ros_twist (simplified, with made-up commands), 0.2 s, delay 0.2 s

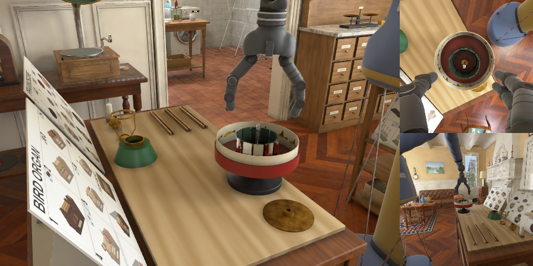R 687 86 226, 1 0 -100, -88 47 -1, 124, tips 0 -76 177, 15 70 178, -15 71 178. Camera 1069 731 493, -30 -86 -42, -94 33 0

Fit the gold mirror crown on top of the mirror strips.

twist: {linear: {x: -0.007, y: 0.085, z: -0.013}, angular: {x: 0.05, y: 0.00, z: -1.36}}
gripper: {position: 0.095}
thumb: {thumb_x: 0.000, thumb_y: 0.028, thumb_z: 0.002}
index: {index_x: 0.000, index_y: -0.035, index_z: 0.000}
middle: {middle_x: 0.000, middle_y: -0.036, middle_z: 0.000}
